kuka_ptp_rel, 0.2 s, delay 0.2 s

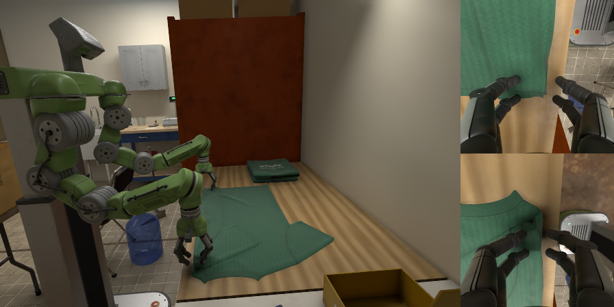R joints 12 -29 74 66 124 143 -67, 435 -271 27, 0 0 -100, -100 1 0, 30, tips 19 -24 145, 18 22 145, -18 22 145, -18 -22 145. L joints 18 -25 74 59 54 -139 35, 447 312 26, 0 0 -100, -100 1 0, 55, tips 18 37 146, 18 -35 146, -18 -36 146, -18 35 146. Torso joints 661. Base. Camera 528 -935 533, 5 97 -25, 100 -6 -5

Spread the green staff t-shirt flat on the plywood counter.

R: PTP_REL {A1 0.10, A2 0.97, A3 -0.34, A4 -0.68, A5 0.08, A6 -0.10, A7 -0.02}
R: GRIP(26.3)
R: SET_thumb({thumb_x 0.0, thumb_y -14.6, thumb_z 6.8})
R: SET_index({index_x 0.0, index_y 20.6, index_z 10.0})
R: SET_middle({middle_x 0.0, middle_y 21.6, middle_z 9.7})
R: SET_ring({ring_x 0.0, ring_y -21.5, ring_z 9.7})
L: PTP_REL {A1 -0.47, A2 0.66, A3 0.01, A4 -0.67, A5 -0.02, A6 0.02, A7 0.46}
L: GRIP(50.3)
L: SET_thumb({thumb_x 0.0, thumb_y -2.2, thumb_z -0.6})
L: SET_index({index_x 0.0, index_y 1.9, index_z -0.6})
L: SET_middle({middle_x 0.0, middle_y 1.1, middle_z -0.7})
L: SET_ring({ring_x 0.0, ring_y -1.8, ring_z -0.6})
